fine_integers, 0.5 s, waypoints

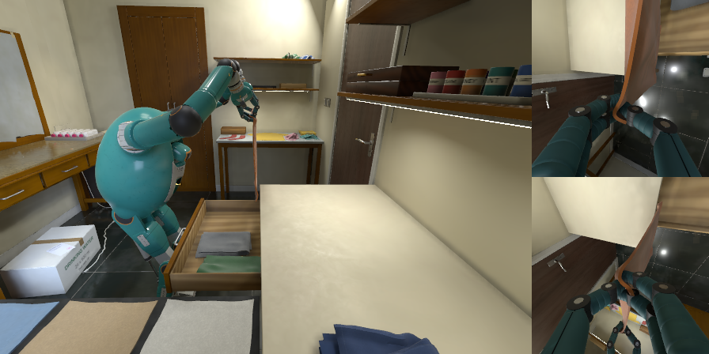R 509 -82 1216, 41 46 -79, -89 0 -46, 0, tips 0 -1 144, 12 7 147, -12 -3 143. L 511 147 1222, 46 -7 -88, -89 0 -46, 0, tips 0 6 145, 12 -4 147, -12 -3 146. Base. Camera 527 -1171 1347, 4 93 -36, 100 -3 1
50924,-8249,121613,-18529,16454,-71,0,0,-97,14356,1152,701,14738,-1151,-314,14313,51115,14732,122164,-19595,19995,-5597,0,0,572,14482,1151,-373,14703,-1152,-327,14601,0,0,0

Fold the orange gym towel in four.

50723,-8258,118009,-18529,16265,-182,0,0,2307,12682,1152,-1814,13394,-1152,-1624,13510,50888,14758,118590,-19566,19980,-5678,35,0,-2187,12693,1152,2013,13382,-1151,1704,13428,18,-26,-1
